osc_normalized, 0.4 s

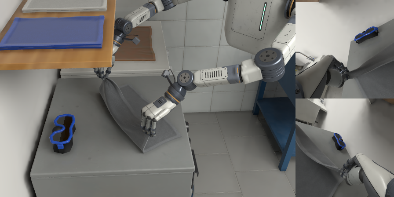R 443 -439 117, 12 -1 -99, 99 -4 12, 0, tips 19 46 122, 20 61 126, 5 57 126, -12 51 122, -28 53 109. L 561 -87 102, 20 -6 -98, -92 33 -21, 0, tips 17 -42 123, 23 -57 127, 4 -49 124, -12 -47 122, -28 -49 109. Camera 1206 497 891, -59 -54 -60, -67 74 0

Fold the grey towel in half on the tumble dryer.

[-0.207, 0.070, -0.065, 0.013, 0.108, -0.145, 1.00, 0.003, 0.006, -0.005, 0.000, 0.000, 0.000, 0.000, 0.000, 0.000, 0.000, 0.000, 0.000, 0.000, 0.000, 0.000, -0.210, 0.068, -0.062, 0.072, 0.204, -0.002, 1.00, 0.000, 0.000, 0.000, 0.000, 0.000, 0.000, 0.000, 0.000, 0.000, 0.000, 0.000, 0.000, 0.000, 0.000, 0.000]
